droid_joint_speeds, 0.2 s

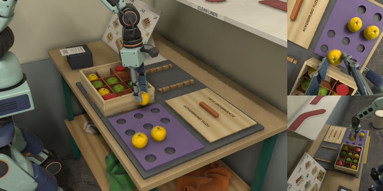R joints 27 24 4 115 -7 34 30, 455 -205 123, 10 -10 -99, -75 -67 -1, 47. Torso joints 371. Base. Camera 27 -1028 700, 40 74 -54, 88 -47 0

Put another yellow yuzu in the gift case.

[-0.55, -0.18, 0.07, 0.04, -0.14, 0.22, 0.38, 0.68, 0.000, 0.000, 0.000, 0.00]
